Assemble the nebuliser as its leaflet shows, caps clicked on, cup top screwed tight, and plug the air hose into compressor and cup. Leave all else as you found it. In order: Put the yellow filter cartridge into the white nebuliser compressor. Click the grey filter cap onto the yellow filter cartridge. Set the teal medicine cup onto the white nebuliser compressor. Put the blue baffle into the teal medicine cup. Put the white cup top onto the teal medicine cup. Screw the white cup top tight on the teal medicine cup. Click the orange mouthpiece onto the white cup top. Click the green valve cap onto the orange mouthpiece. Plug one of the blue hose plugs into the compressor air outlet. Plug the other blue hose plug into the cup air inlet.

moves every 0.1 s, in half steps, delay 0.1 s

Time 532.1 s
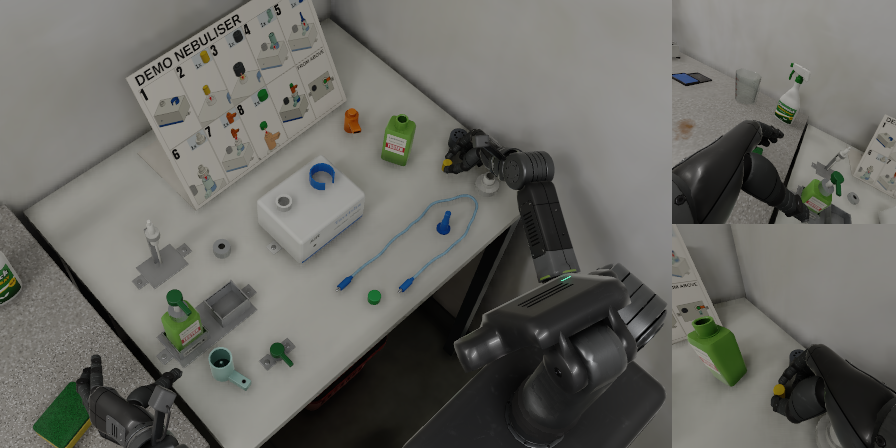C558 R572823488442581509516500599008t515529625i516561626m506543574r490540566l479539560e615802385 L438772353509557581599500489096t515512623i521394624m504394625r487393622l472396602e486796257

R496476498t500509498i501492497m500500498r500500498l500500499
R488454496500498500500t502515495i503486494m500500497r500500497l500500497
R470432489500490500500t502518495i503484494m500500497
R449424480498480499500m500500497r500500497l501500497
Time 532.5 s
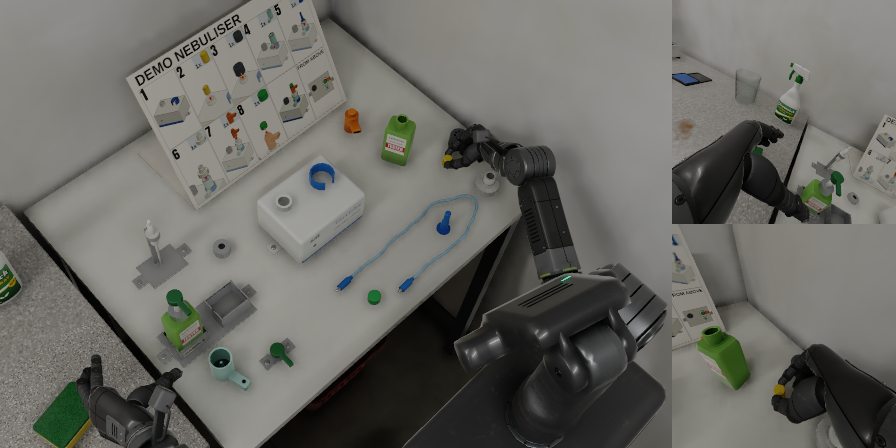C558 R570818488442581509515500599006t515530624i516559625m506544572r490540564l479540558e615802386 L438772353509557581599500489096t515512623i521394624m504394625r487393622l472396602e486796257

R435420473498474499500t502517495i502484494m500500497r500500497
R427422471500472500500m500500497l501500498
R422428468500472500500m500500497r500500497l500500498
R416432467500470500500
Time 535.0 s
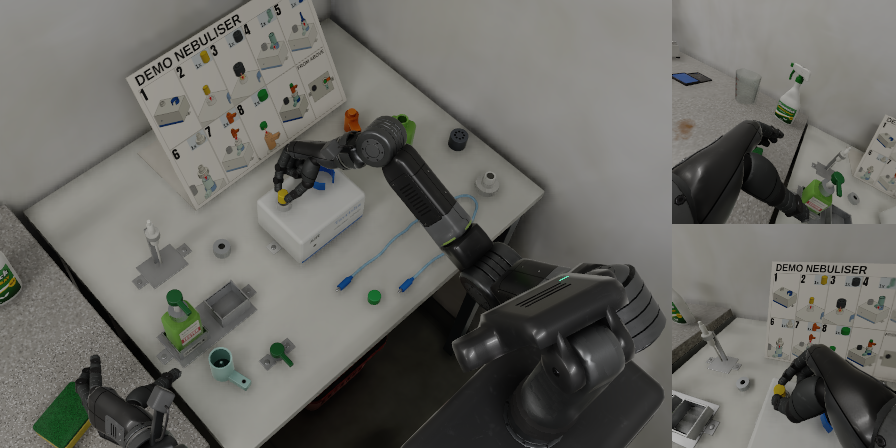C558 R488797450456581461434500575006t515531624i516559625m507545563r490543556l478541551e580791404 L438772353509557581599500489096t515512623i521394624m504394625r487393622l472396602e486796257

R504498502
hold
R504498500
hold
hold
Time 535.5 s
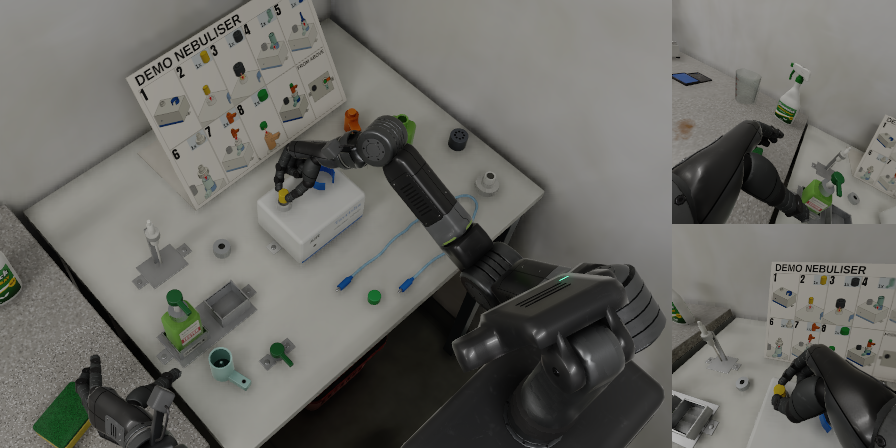C558 R489797450456581461434500575006t515531624i516559625m507545563r490543556l478541551e580791405 L438772353509557581599500489096t515512623i521394624m504394625r487393622l472396602e486796257

hold
R502500501499500502500
R501504503
R501512503499500502500
R502518501
R503522499
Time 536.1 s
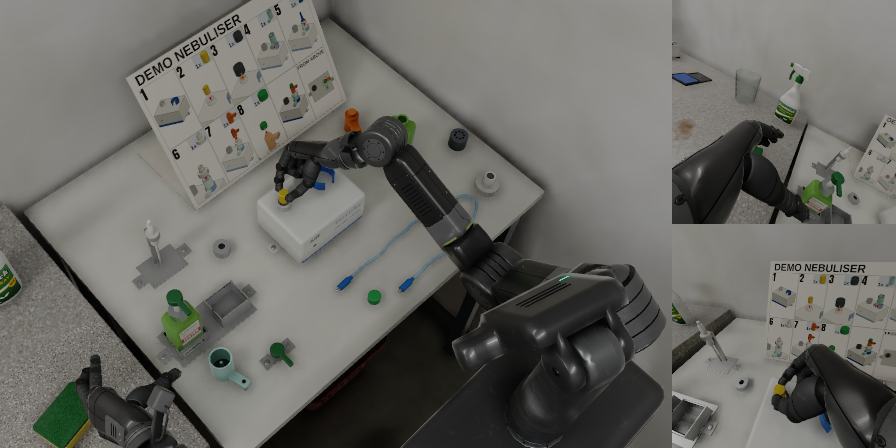C558 R489798450455580461434500575006t515531624i516559625m507545563r490543556l478541551e581791404 L438772353509557581599500489096t515512623i521394624m504394625r487393622l472396602e486796257

R501518498
R501510498
hold
hold
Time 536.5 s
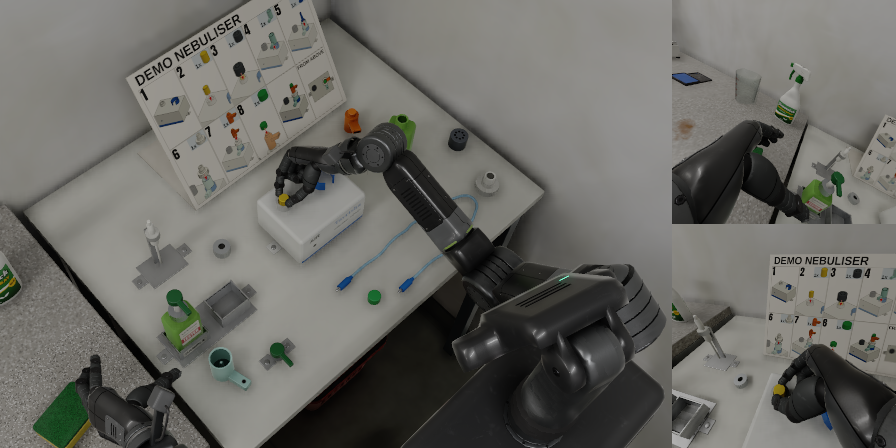C558 R489802450455580461434500575006t515531624i516559625m507545563r490543556l478541551e581792403 L438772353509557581599500489096t515512623i521394624m504394625r487393622l472396602e486796257

hold
R502500501t501509498i501492498
R502502501t500501500i500499500
R502500501t500499500i500501500
Rt500499500i500502500 L502498501
Rt500499500i499503500
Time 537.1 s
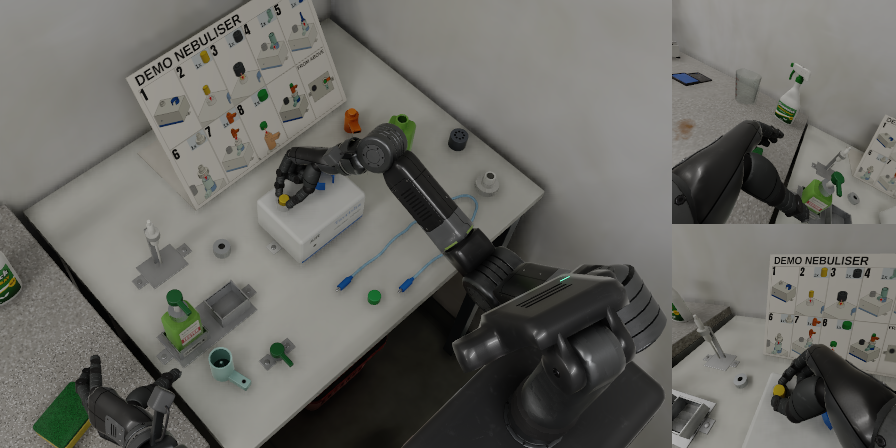C558 R489802450455580461434500575009t515529625i516560625m507545562r490543556l478541551e581793403 L438772353509557581599500489096t515512623i521394624m504394625r487393622l472396602e486796257

R502494501t500498500i499503500
R510476507t500494499i499510500m500499504r500498504l500500502
R519454515t500498499i499505500r500499504l500499503
R537444524499508502500t500495500i500507500m500499508r500497504l501497504
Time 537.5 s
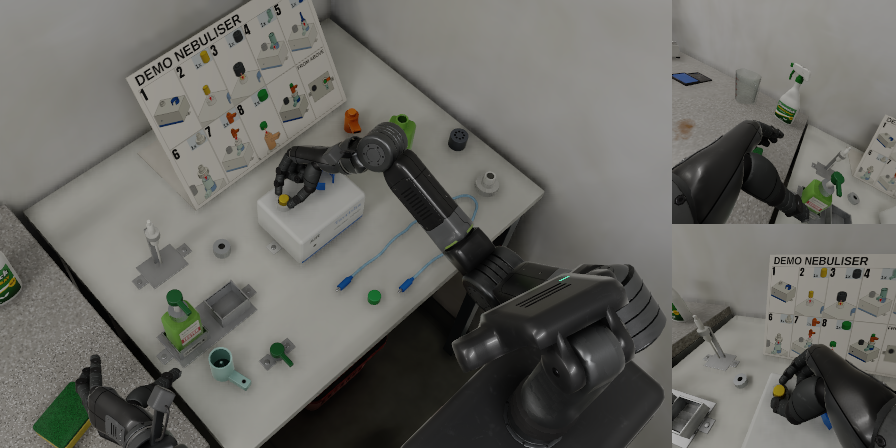C558 R489801451455580461434500575013t515526625i515564625m507545563r490543556l478541551e582792404 L438772353509557581599500489096t515512623i521394624m504394625r487393622l472396602e486796257

R553448528500518500500t500491500i500509500r500499505l501498505
R576466536500536500500t500486500i500514500r500499505l500500503
R594482541500550500500i500513500m499500504r500500504l500500503
R607492545498558499500t500493500i500508500
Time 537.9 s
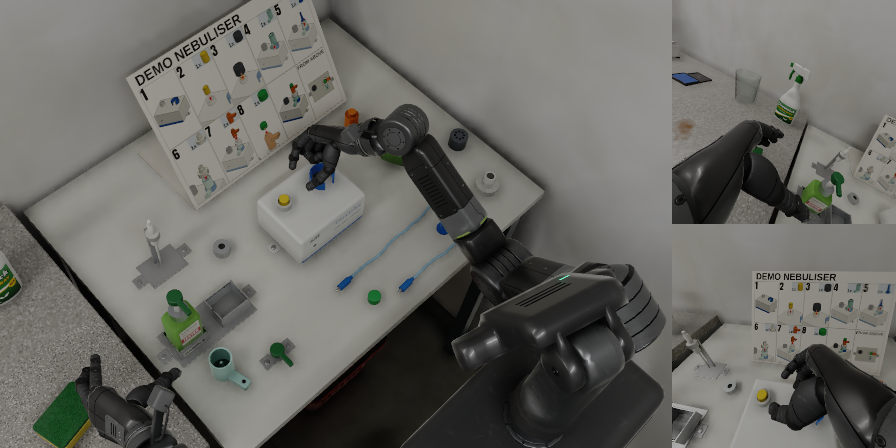C558 R498791457450580467444500583028t515517624i515576625m507544571r490540563l478539557e586792406 L438772353509557581599500489096t515512623i521394624m504394625r487393622l472396602e486796257

R609494546498560499500r500500502
R605496546500560500500l501500502
R599500543501558498500
R597500542499560497500
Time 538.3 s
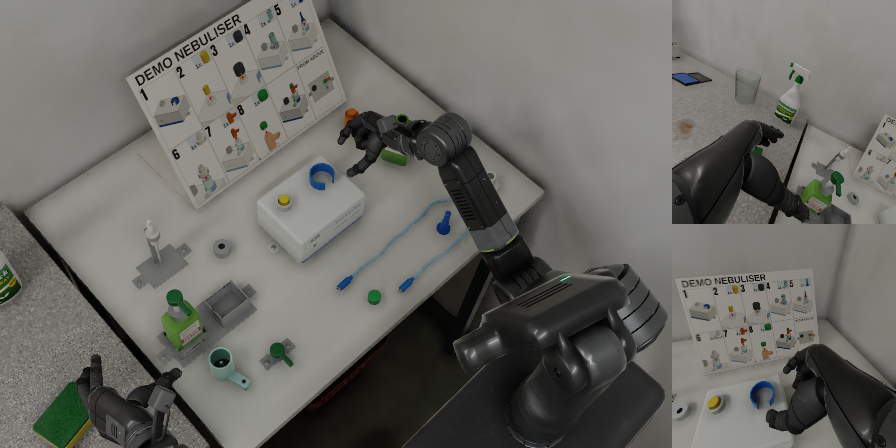C558 R519790467441580489482500598039t515510624i515584625m506543574r490540566l479539559e596797400 L438772353509557581599500489096t515512623i521394624m504394625r487393622l472396602e486796257

R596500541499560497500
R596502541500560500500
R597508544501560498500
R595516543499562497500e499506486
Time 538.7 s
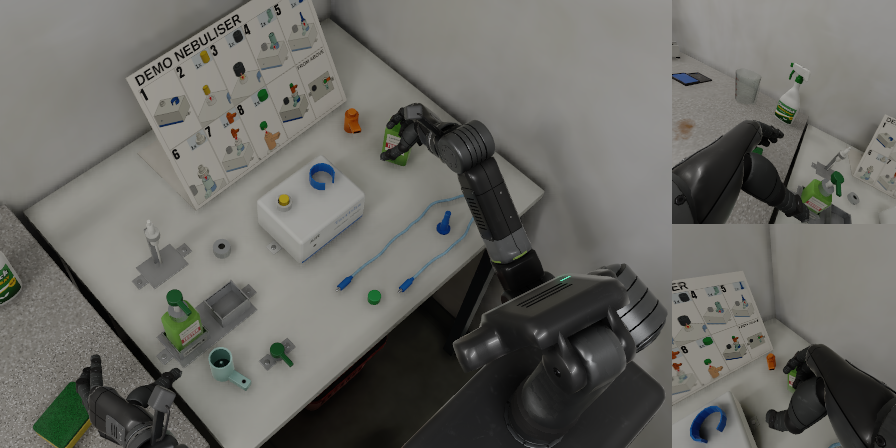C558 R539790477442580513523500597039t515510624i515584625m506543574r490540566l479539560e598799395 L438772353509557581599500489096t515512623i521394624m504394625r487393622l472396602e486796257

R591524541499562497500e495506488
R589534542498560499500
R587544541498560499500
R585554540501560498500
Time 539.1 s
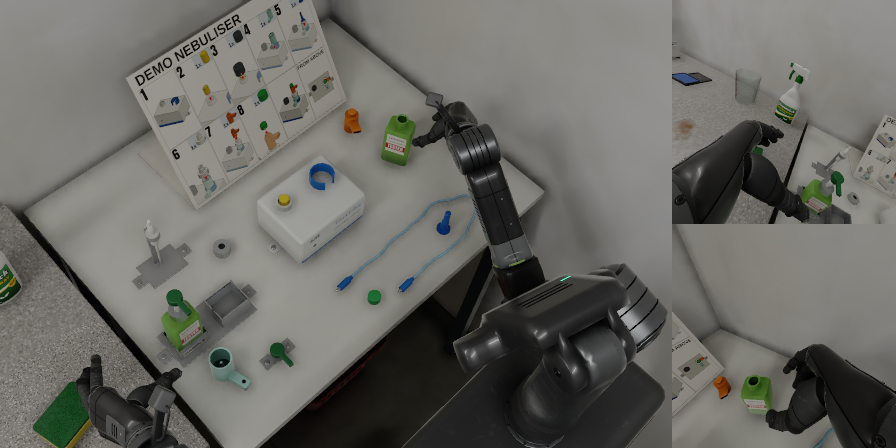C558 R558794486453581535561501580039t515510624i515584625m506543574r490540566l479539560e598801392 L438772353509557581599500489096t515512623i521394624m504394625r487393622l472396602e486796257

R579560539501560498500e483500498
R567560535498558499500e497494514
R555556533498552499500e499488524
R535550528499532497500e500492518
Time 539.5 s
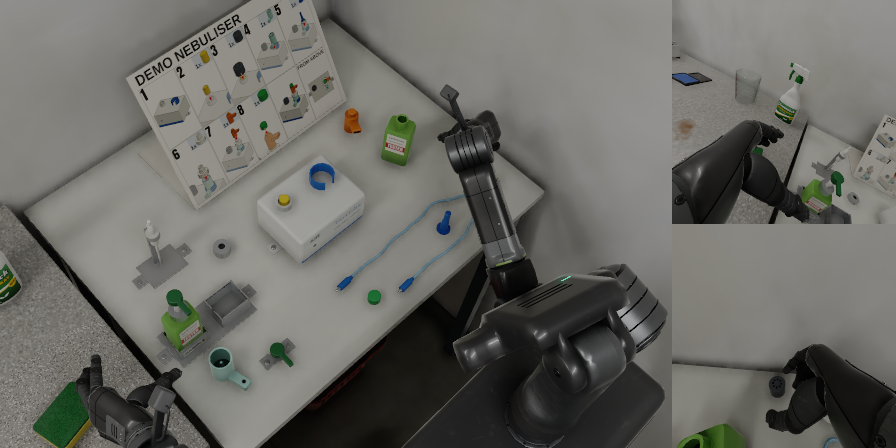C558 R574806495471581551587501549039t515510624i515584625m506543574r490540566l479539560e595801392 L438772353509557581599500489096t515512623i521394624m504394625r487393622l472396602e486796257

R517544523
R507526513
hold
R500500500
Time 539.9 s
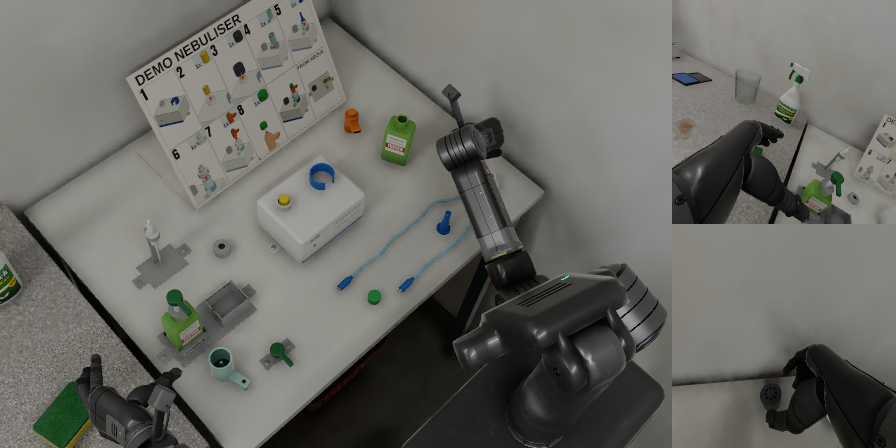C558 R580814500479581554593500536039t515510624i515584625m506543574r490540566l479539560e595800395 L438772353509557581599500489096t515512623i521394624m504394625r487393622l472396602e486797257

hold
hold
R495512504502500501500t500501500i500499500
R492524511t500506500i500494500r500500499l500500499
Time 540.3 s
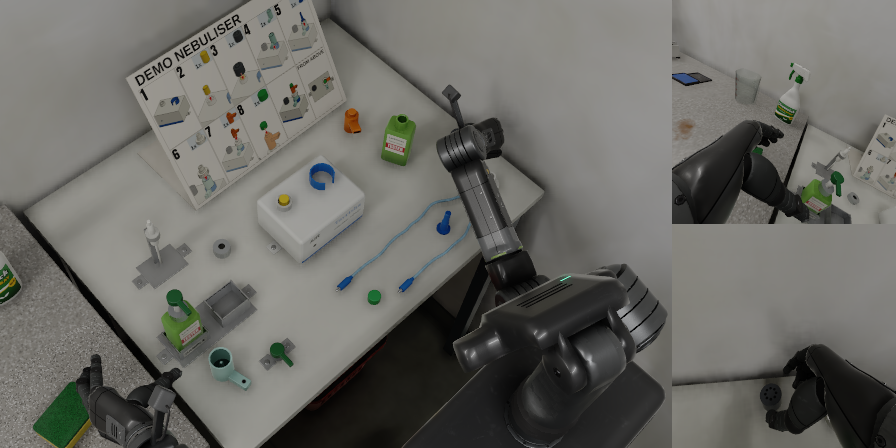C558 R580815500479581554593500536039t515510624i515584625m506543574r490540566l479539560e595800395 L438772353509557581599500489096t515512623i521394624m504394625r487393622l472396602e486796257

R493532514t500502500i500498500r500499500
R494530515t500503500i500498500r500500499
R496528512t501509499i501492499m500500499r500500499l500500499
R496522512t500504500i500495500m500500501r500501500l500500501
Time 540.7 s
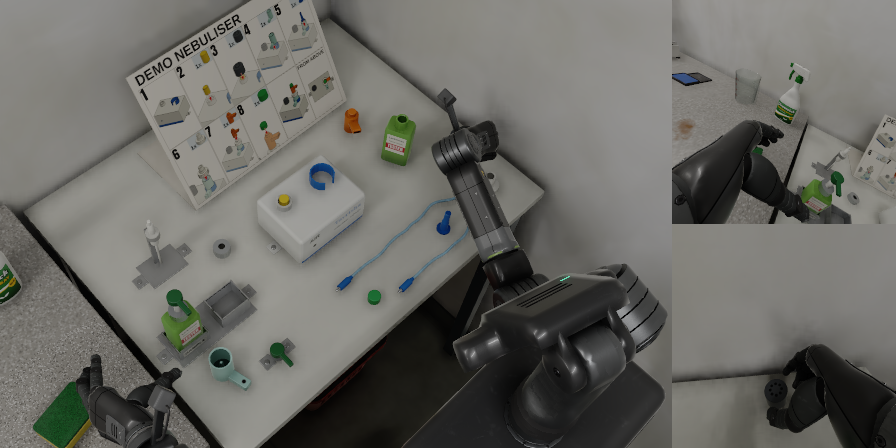C558 R578820502479581555593500536034t515513624i515581625m506543574r490540566l479539559e594799395 L438772353509557581599500489096t515512623i521394624m504394625r487393622l472396602e486796257

R497514505t500504500i500495500r500500501l500500501
Rt500502501i500496501m500500501
Rt500503500i500496500
Rt500504500i500495500
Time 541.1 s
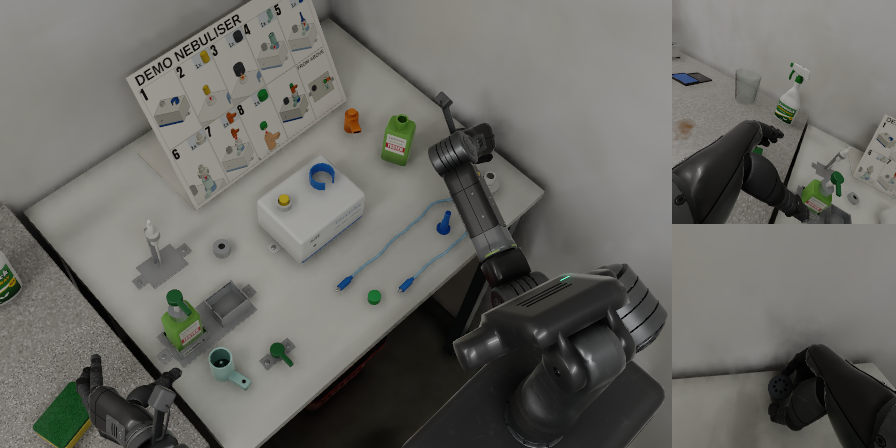C558 R578824504479581555593500536025t515519624i515574625m506543574r490540566l479539560e594799396 L438772353509557581599500489096t515512623i521394624m504394625r487393622l472396602e486796257

Rt500505500i500494500
R500494500t500504499i500495499
R498474499t500511498i501488497m500500497r500500497l500500498
R493450496t501519495i502481494l501500497
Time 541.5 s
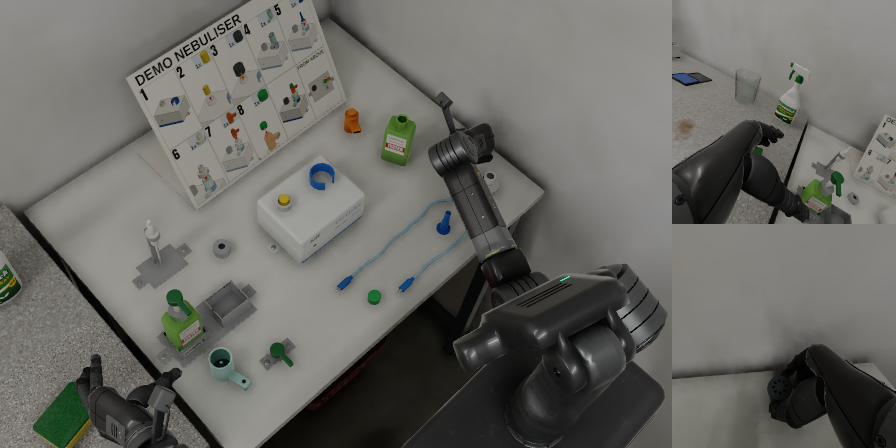C558 R578824504479581555593500536021t515521625i515571626m506543574r490540566l479539560e594799396 L438772353509557581599500489096t515512623i521394624m504394625r487393622l472396602e486796257

R480428487500490500500t502520495m500500497r500500497
R466416478500478500500t502521495i503481495m500500497r500500497l501501497e508500502
R456408472500470500500m500500497r500500497e512498504
R451406469500468500500m500500497r500500497l500500498e505496507
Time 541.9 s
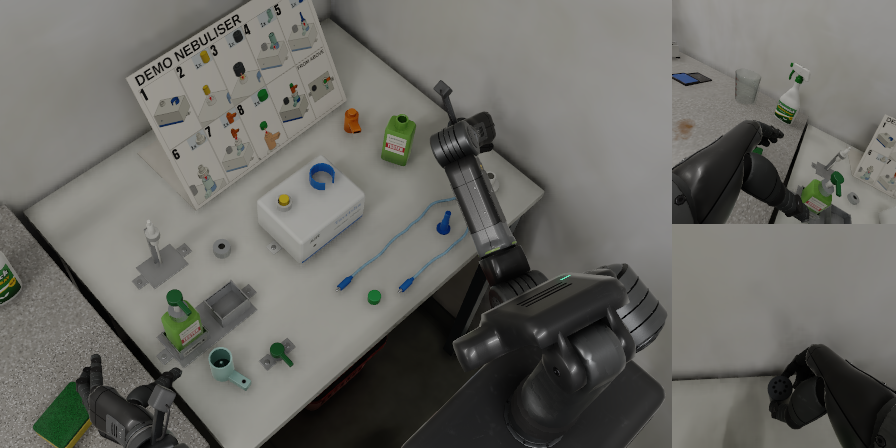C558 R574811501475581553591500542020t515522624i515569625m506543571r490540563l479539557e593799396 L438772353509557581599500489096t515512623i521394624m504394625r487393622l472396602e486797257

R445408467500468500500m500500497r500500497l500500498e496492512
R442412465500468500500e493492514
R435420464500466500500m500500497r500501497l500501498e489490517
R427428459500464500500e483490516
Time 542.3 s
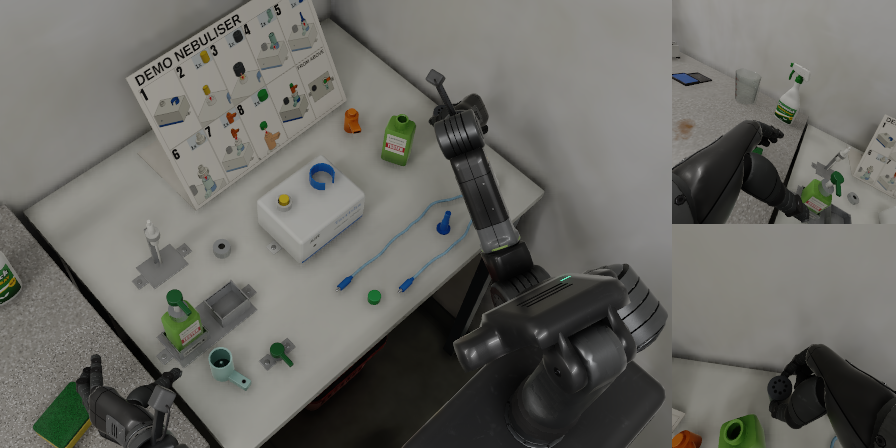C558 R563793494464581547579500561020t515522624i516570625m506543567r490540559l479540554e593797398 L438772353509557581599500489096t515512623i521394624m504394625r487393622l472396602e486796257

R419442453500464500500m500500497l500501498e479492509
R414456448500466500500m500501498r499501499
R409472445500466500500
R406484446500466500500
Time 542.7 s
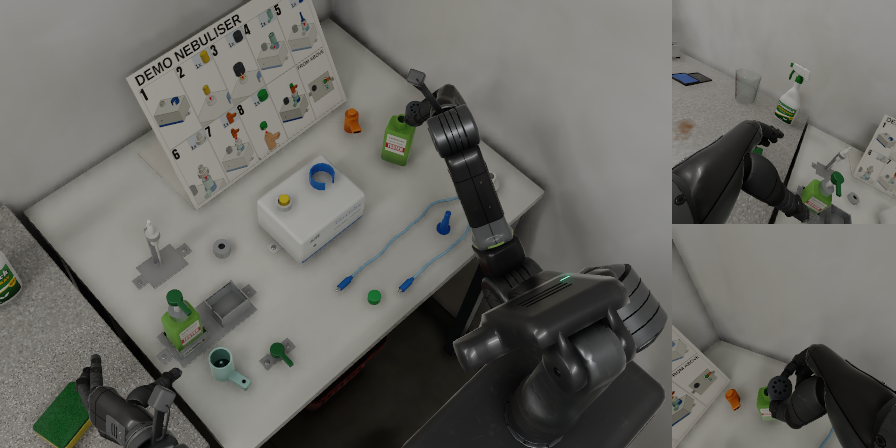C558 R547781485454581537562500578020t515522624i516570625m506544564r490541557l478541552e589796401 L438772353509557581599500489096t515512623i521394624m504394625r487393622l472396602e486796257

R405492445499466502500m500501499r500501499l500501499e488498501
R405498445499466502500e500496509
R408504447500468500500e495496504
R405506445500466500500e493496505
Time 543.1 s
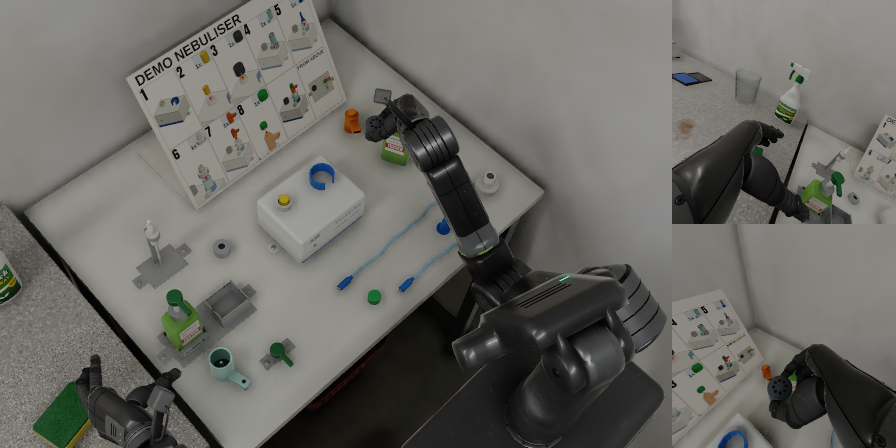C558 R528779473447581526543500590020t515522624i516570625m506545563r490542556l478542551e586795400 L438772353509557581599500489096t515512623i521394624m504394625r487393622l472396602e486796257

R403510444499466502500e494494508
R406516446499468502500e487496502
R408524447499470502500e489496503
R410532448500470500500e494494506
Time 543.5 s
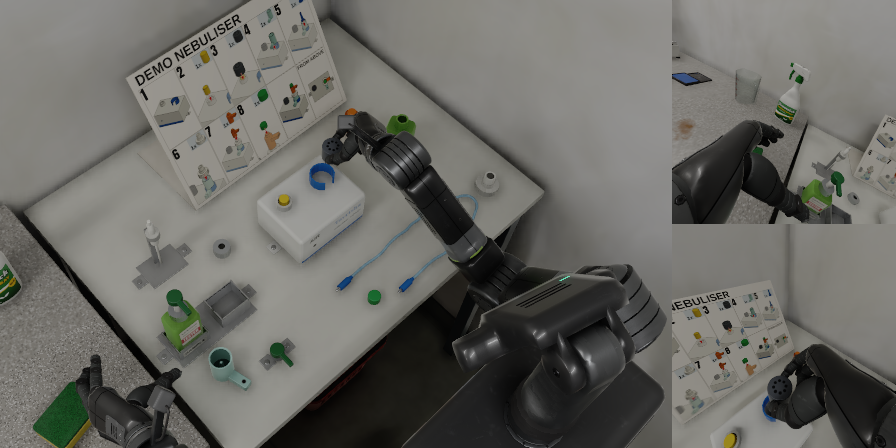C558 R508781461443581513522500598020t515522624i516570625m506545562r490542556l478542551e583794401 L438772353509557581599500489096t515512623i521394624m504394625r487393622l472396602e486796257

R420538454500470500500e496498503
R434542463499474502500e493502492
R457544475499484502500
R478540486
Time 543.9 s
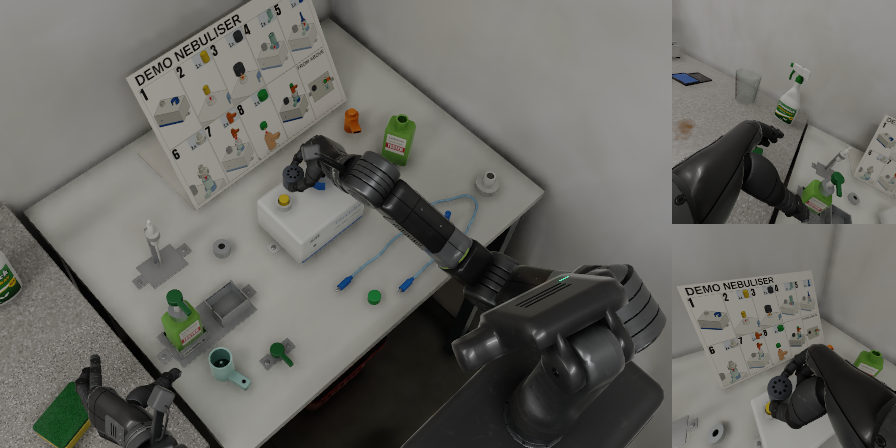C558 R492789451441581501502500600020t515522624i516570625m506545562r490542556l478542551e581794401 L438772353509557581599500489096t515512623i521394624m504394625r487393622l472396602e486796257

R496526495
hold
hold
hold
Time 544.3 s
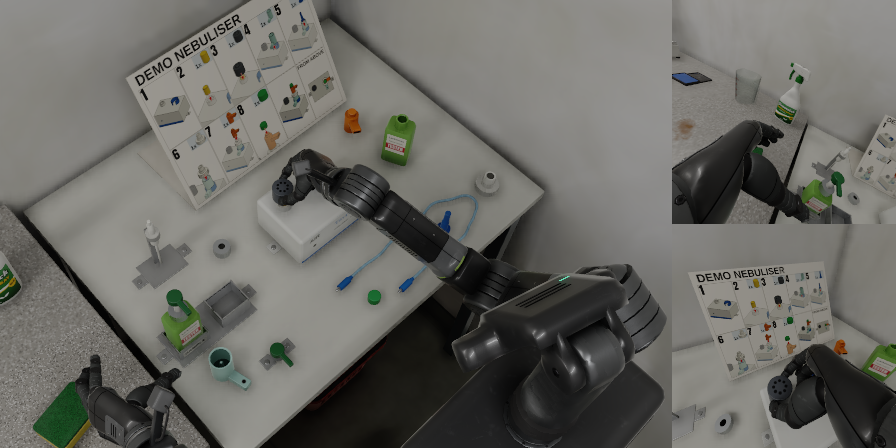C558 R489795449441581499499500600020t515522624i516570625m506545562r490542556l478542551e582795399 L438772353509557581599500489096t515512623i521394624m504394625r487393622l472396602e486796257

R504502502500498500500
R504506505498498499500
R505518503
R504526502
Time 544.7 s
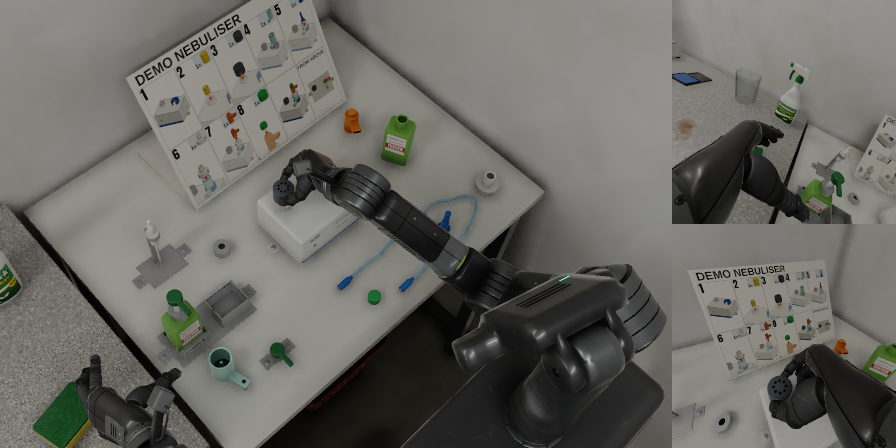C558 R489796450441581498498501600020t515522624i516570625m506545562r490542556l478542551e582795399 L438772353509557581599500489096t515512623i521394624m504394625r487393622l472396602e486796257

R502532501
R502528501
R503518499
hold
